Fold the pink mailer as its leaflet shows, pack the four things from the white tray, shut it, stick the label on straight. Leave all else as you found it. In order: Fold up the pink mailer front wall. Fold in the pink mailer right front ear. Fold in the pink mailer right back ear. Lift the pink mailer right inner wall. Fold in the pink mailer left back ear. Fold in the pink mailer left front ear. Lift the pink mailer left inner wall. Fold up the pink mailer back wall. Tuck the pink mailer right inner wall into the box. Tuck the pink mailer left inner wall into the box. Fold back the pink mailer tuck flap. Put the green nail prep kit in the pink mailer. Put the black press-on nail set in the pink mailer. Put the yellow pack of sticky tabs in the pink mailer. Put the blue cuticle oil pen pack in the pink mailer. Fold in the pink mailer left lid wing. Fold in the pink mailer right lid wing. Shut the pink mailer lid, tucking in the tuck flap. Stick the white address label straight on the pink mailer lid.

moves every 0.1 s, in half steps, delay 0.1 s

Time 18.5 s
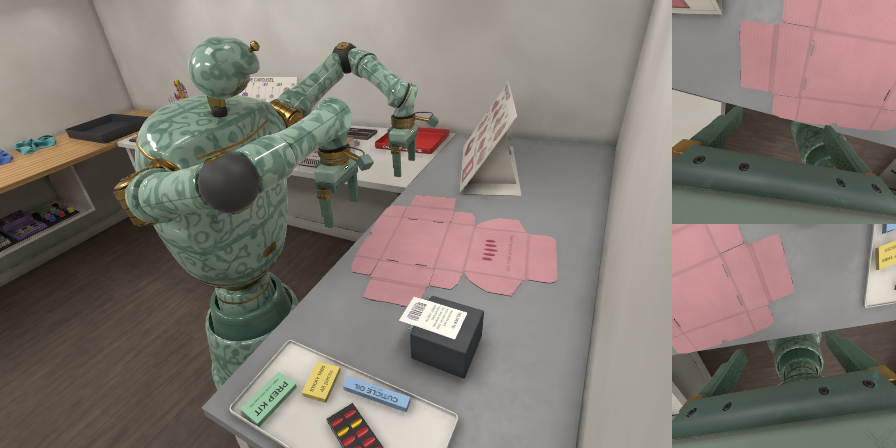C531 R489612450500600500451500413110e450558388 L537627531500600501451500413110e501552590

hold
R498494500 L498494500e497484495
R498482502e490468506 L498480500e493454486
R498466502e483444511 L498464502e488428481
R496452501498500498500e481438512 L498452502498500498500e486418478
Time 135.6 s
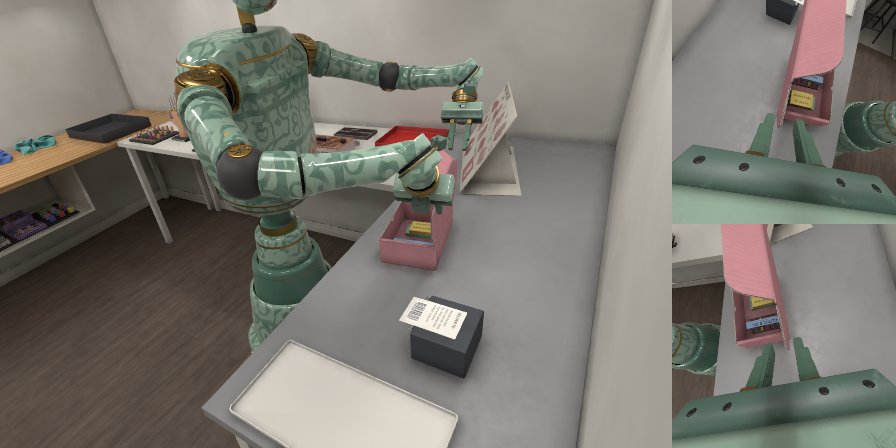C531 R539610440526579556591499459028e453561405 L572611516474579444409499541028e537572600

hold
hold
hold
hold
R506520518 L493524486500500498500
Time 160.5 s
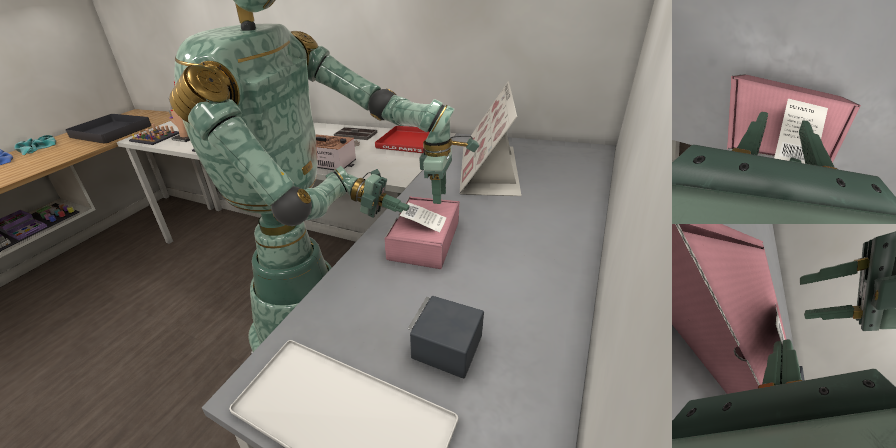C531 R533638487582525449523403489000e460605451 L553632485506600497456500410045e526583555

R496514501 L483540467
R496508501 L488538479
L494522490
R498502502
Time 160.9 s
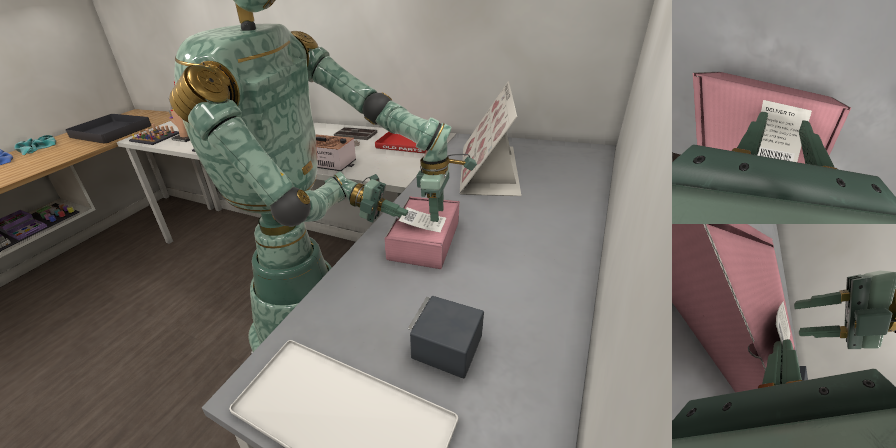C531 R532642487583525450523403489000e459606452 L550641477506600497456500410045e521584546

hold
L500500500
hold
hold
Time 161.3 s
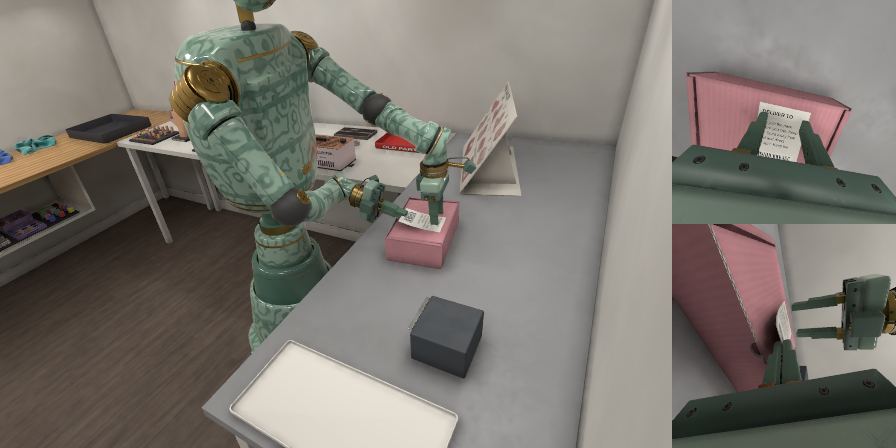C531 R532642487583525450523403489000e459606452 L550642477506600497456500410045e521584546

R500498500 L498512500
L498526502
L498528502
L500522500
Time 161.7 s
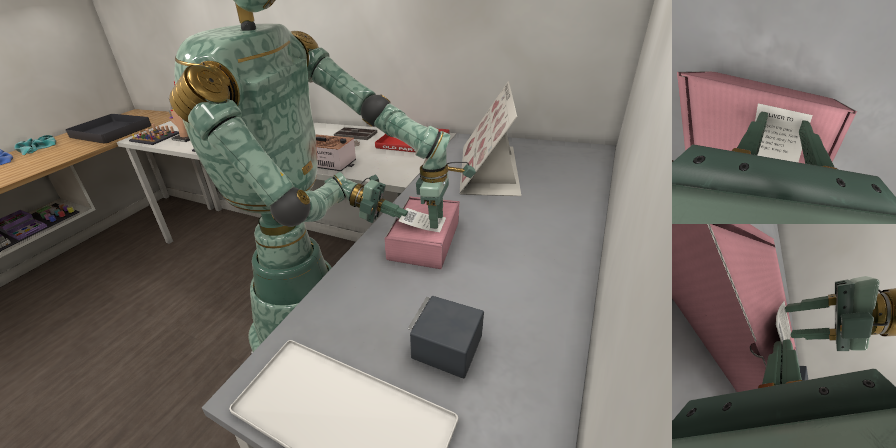C531 R532642487583525450523403489000e459606452 L550645477506600497456500410045e520584546

L500512500
R500498500500500500512
R500496500
R500496500
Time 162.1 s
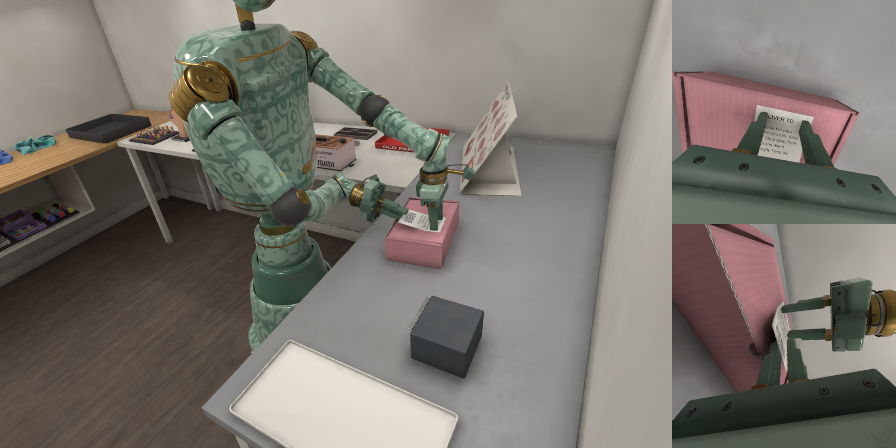C531 R532642487583525450523403489012e459606451 L550646477506600497456500410045e519584545

hold
hold
hold
hold
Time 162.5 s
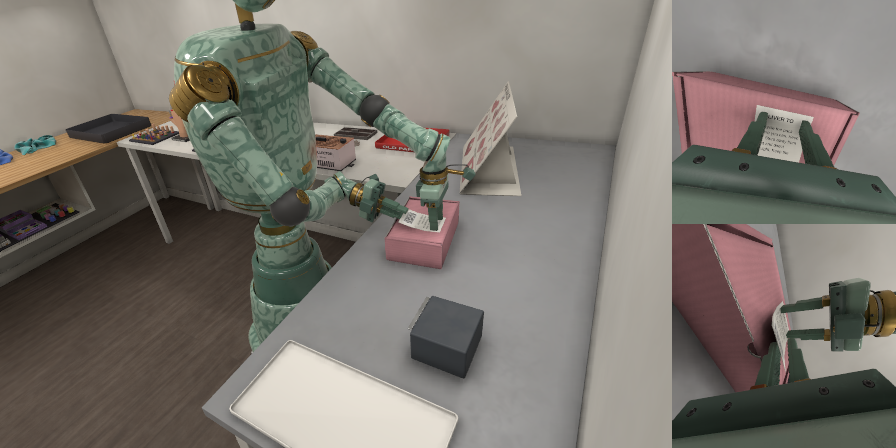C531 R532641487583525450523403489012e459606451 L550646477506600497456500410045e519584545

hold
hold
hold
R502500498
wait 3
R496498501
R491498504
R484496507
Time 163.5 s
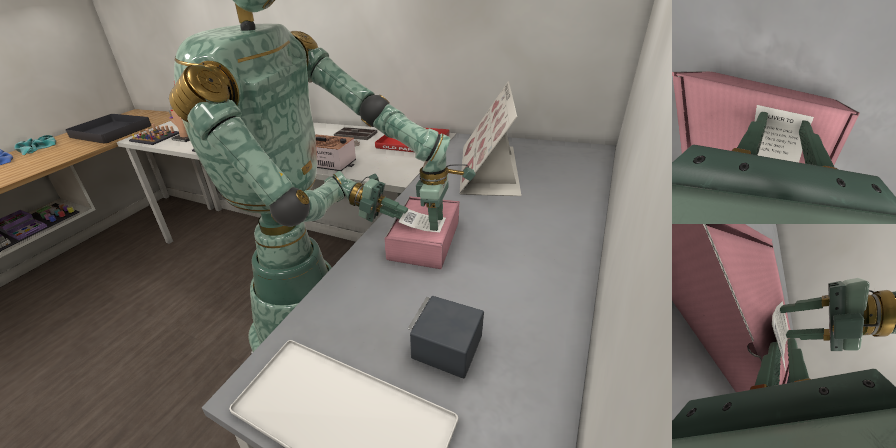C531 R531641488583525450523403489012e459606451 L550646477506600497456500410045e519584545

R477492511
R468490515e485510505
R461488518e480512506
R475492513
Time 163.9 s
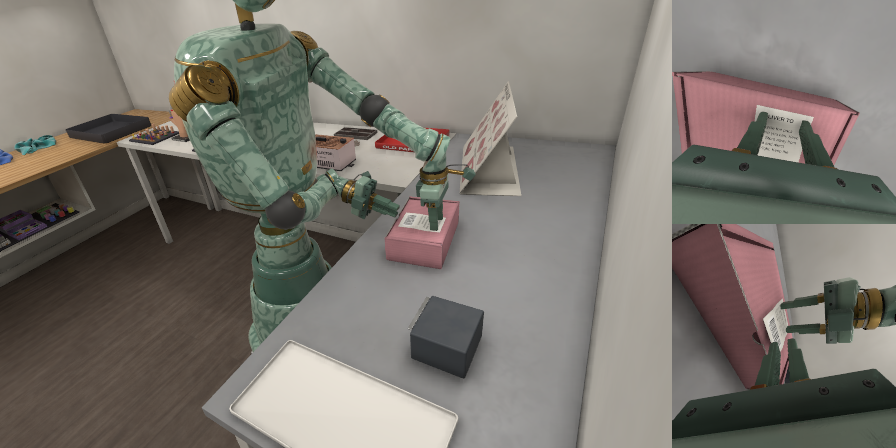C531 R525639491583525450523403489012e456608452 L550646477506600497456500410045e519584545

hold
hold
hold
R486490470510498500503 L500496502
R471480438522494501509 L493484505
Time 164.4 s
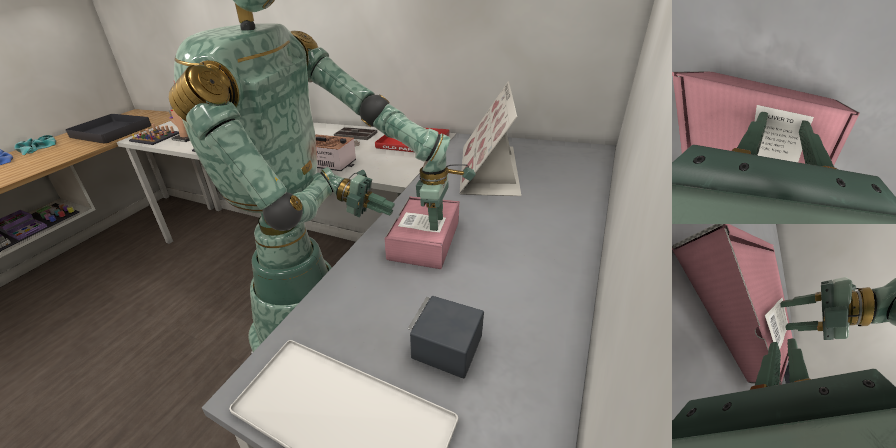C531 R523639492583525450523403489012e454609453 L550646477506600497456500410045e519584545

R459472411531492501500e462456377 L468484513
R450468396536492502517e454432358 L447496525
R449468388538492502500e440410357 L458514523
R454474385540496505539e427392367 L479526512
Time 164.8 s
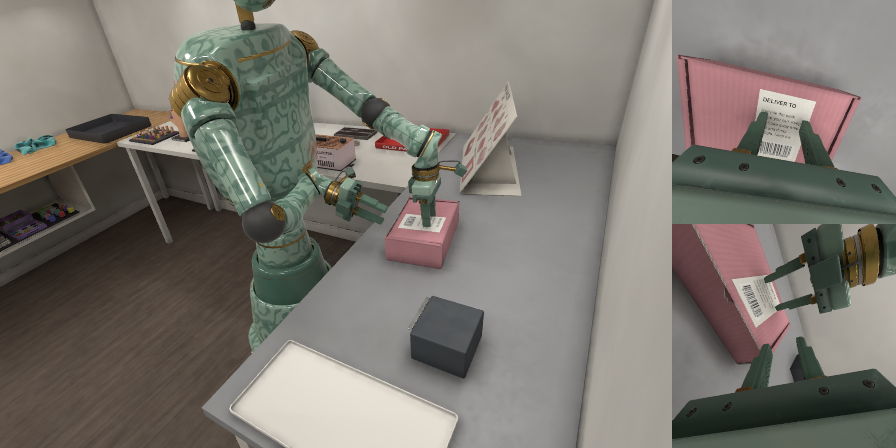C531 R515633474585536461525408470038e446600428 L544644480506600496456500410045e520589552

R459480380543502508500e417380385 L491518502
R464486379545508510532e406378409
R470488397539508509500e407394438 L498512502
R477492421531506507500 L498508502
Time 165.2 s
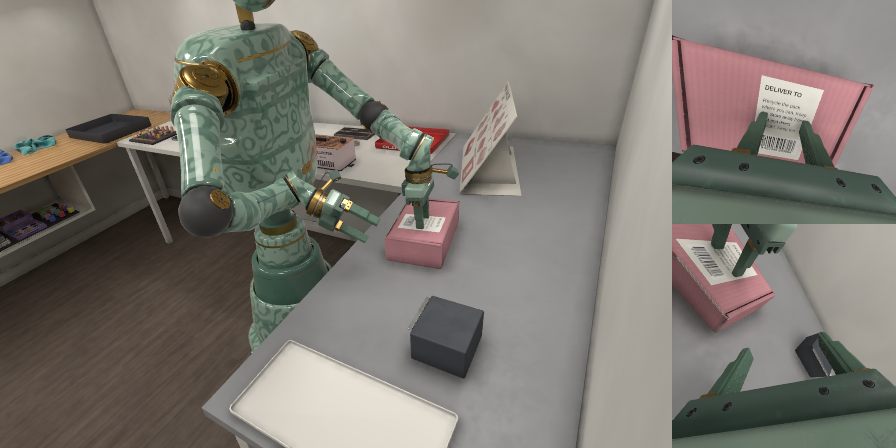C531 R505628446582552476529426439100e423570400 L541646481506600497456500410046e519591553

R487496456518504504500 L495496503
L486484507
R500498500 L467482517
L451494526
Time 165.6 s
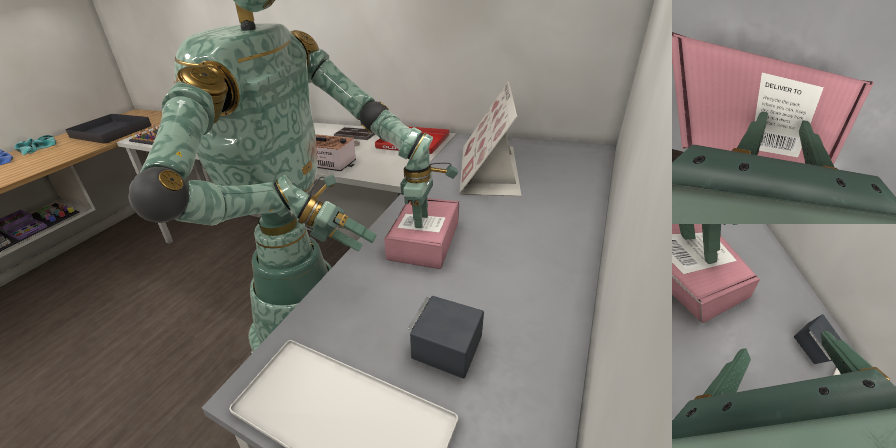C531 R502627438580556481530434431100e417564398 L540645482506600497456500410045e519591554

L459514519
L482528508
L495522503
hold
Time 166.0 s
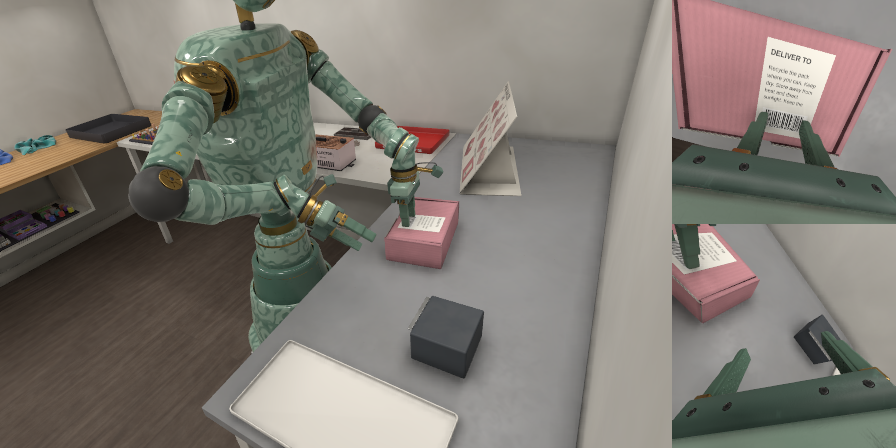C531 R502627438581556481530434431100e417564398 L532647486506600496456500410045e517596559

L498512502
L498510502
L498496502
L499480504
L507460514497500495500
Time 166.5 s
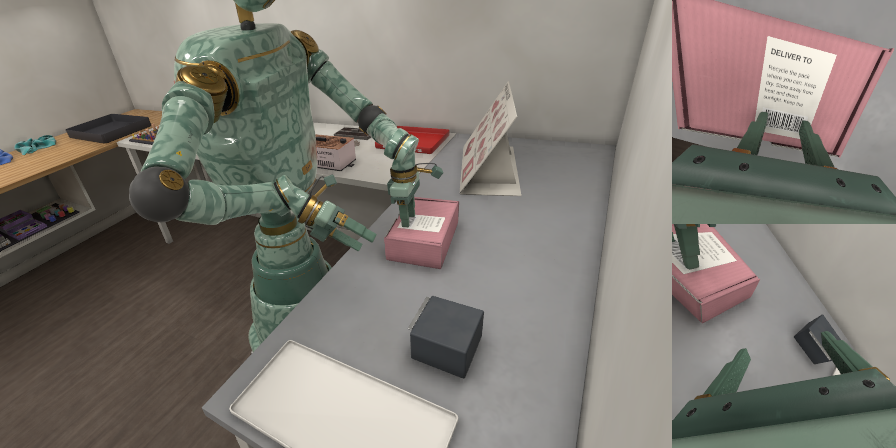C531 R502627438580556481530434431100e417564398 L532646486506600497456500410045e518595559

L517448533496500491509
L526444557494500490500
L535446580494500488527
L540458597496500489500
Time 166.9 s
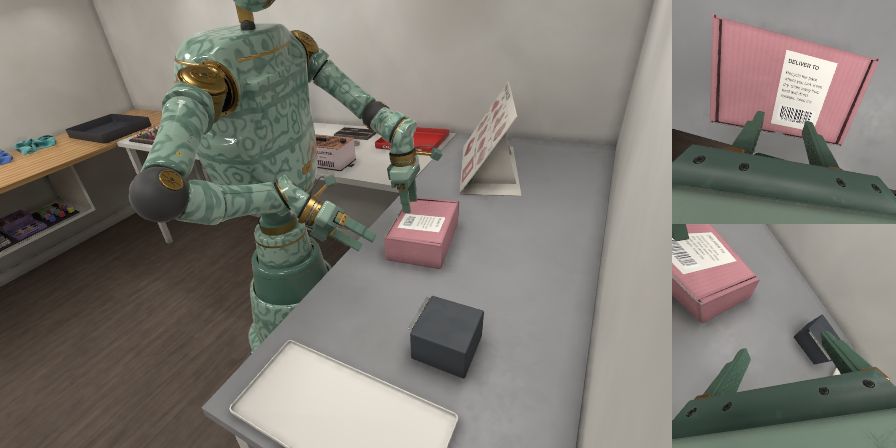C531 R502627438581556481530434431100e417564398 L535636493511599493456499410054e522594568

L544468604496498491518
L545474609495498493500
L544476606498500491510
L535480590497500493500
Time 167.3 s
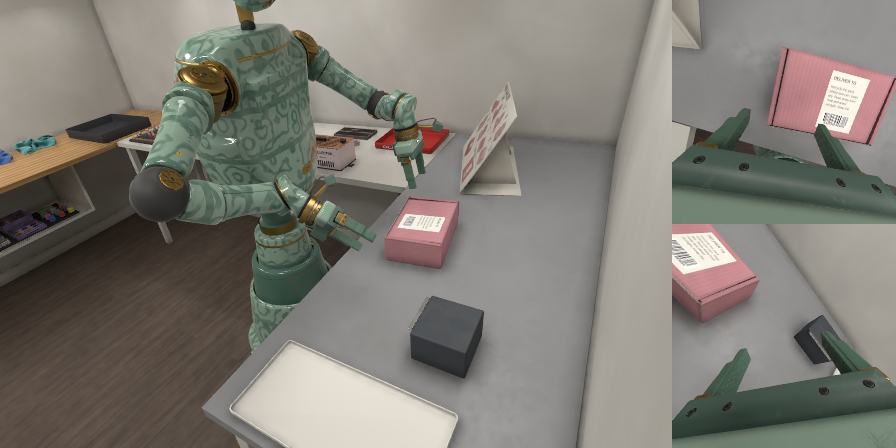C531 R502627438581556481530434431100e417564398 L546628518520597489456499410100e526591596

R500500500 L528484568499500496500
L516492536
L506498512500500498500
hold
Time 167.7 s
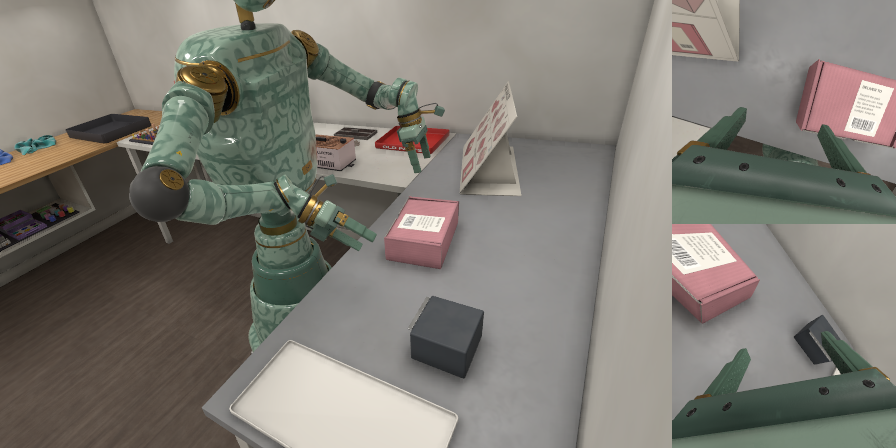C531 R502627438580556481530434431100e417564398 L550625530522597488456499410100e525588605

hold
hold
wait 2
R498498502
hold
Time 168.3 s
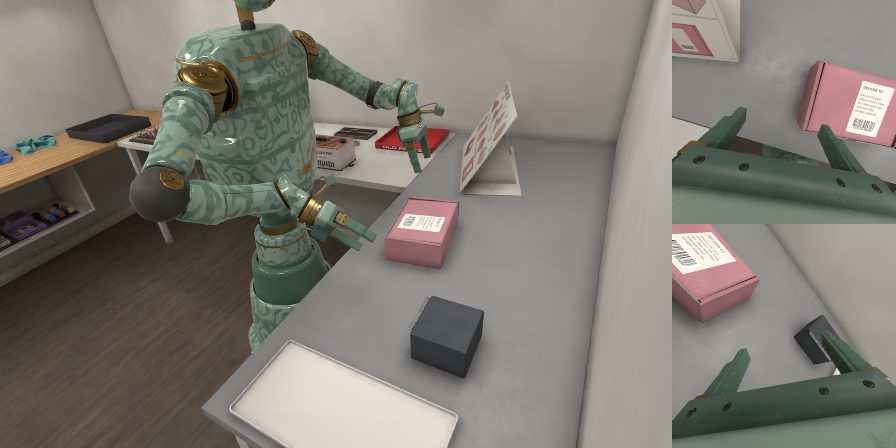C531 R502627438580556481530434431100e417564398 L551625530523597488456499410100e525588606

hold
hold
hold
hold
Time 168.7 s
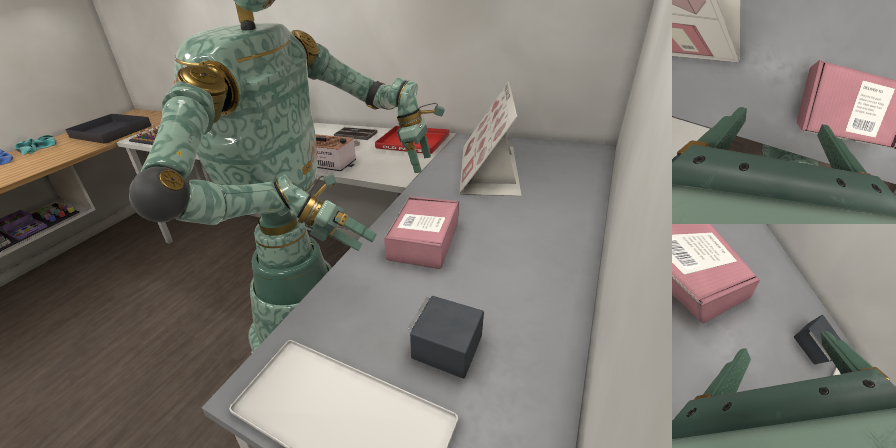C531 R502627438580556481530434431100e417564398 L551625530523597488456499410100e525588606

hold
hold
hold
hold
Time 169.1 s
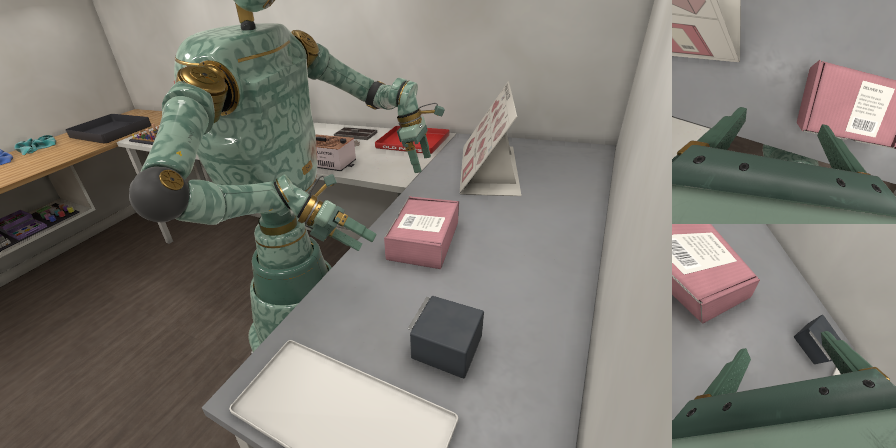C531 R502627438580556480530434431100e417564398 L551625530523597488456499410100e525588606

done
